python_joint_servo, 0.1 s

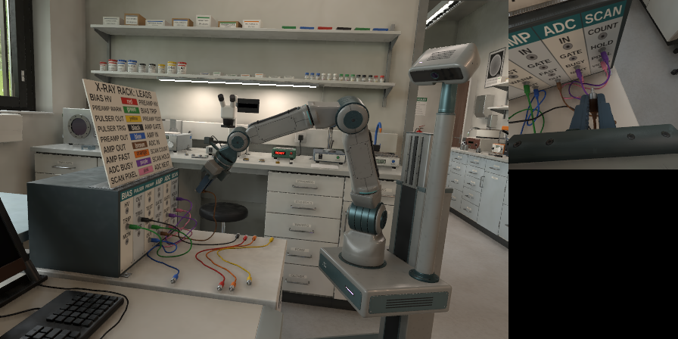R joints -41 22 -58 101 7 33 21, 632 -107 187, 49 -34 -80, -56 -83 0, 12. Torso joints 301. Base. Camera 711 1079 439, -21 -97 -15, -98 21 6
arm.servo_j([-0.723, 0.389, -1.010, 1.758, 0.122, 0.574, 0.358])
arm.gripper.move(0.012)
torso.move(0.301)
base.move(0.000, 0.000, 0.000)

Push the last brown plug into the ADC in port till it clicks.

arm.servo_j([-0.432, 0.430, -0.765, 1.586, 0.309, 0.608, 0.008])
arm.gripper.move(0.000)
